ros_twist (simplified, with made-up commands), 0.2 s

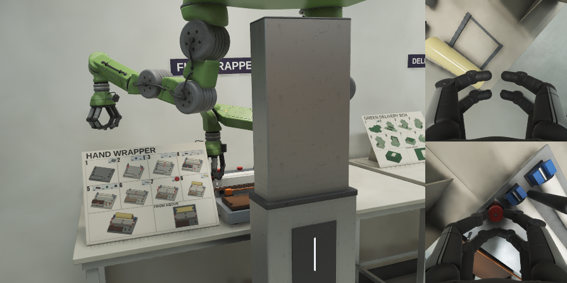R 337 105 109, 1 -1 -100, 74 -68 1, 19, tips 18 -18 145, 18 17 146, -18 5 141, -18 -4 141. L 498 493 311, 0 0 -100, -57 82 0, 14, tips 18 15 131, 18 -15 131, -18 -15 130, -18 15 131. Base. Camera -934 522 462, 94 -31 -15, -32 -95 -4

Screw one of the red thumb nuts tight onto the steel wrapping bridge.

right_twist: {linear: {x: -0.017, y: 0.031, z: 0.000}, angular: {x: 0.02, y: -0.04, z: -1.92}}
right_gripper: {position: 0.004}
right_thumb: {thumb_x: 0.000, thumb_y: 0.000, thumb_z: 0.000}
right_index: {index_x: 0.000, index_y: 0.000, index_z: 0.000}
right_middle: {middle_x: 0.000, middle_y: 0.000, middle_z: 0.000}
right_ring: {ring_x: 0.000, ring_y: 0.000, ring_z: 0.000}
left_twist: {linear: {x: 0.000, y: 0.000, z: 0.000}, angular: {x: 0.00, y: 0.00, z: 0.00}}
left_gripper: {position: 0.014}
left_thumb: {thumb_x: 0.000, thumb_y: 0.000, thumb_z: 0.000}
left_index: {index_x: 0.000, index_y: 0.000, index_z: 0.000}
left_middle: {middle_x: 0.000, middle_y: 0.000, middle_z: 0.000}
left_ring: {ring_x: 0.000, ring_y: 0.000, ring_z: 0.000}
cmd_vel: {linear: {x: 0.000, y: 0.000}, angular: {z: 0.00}}
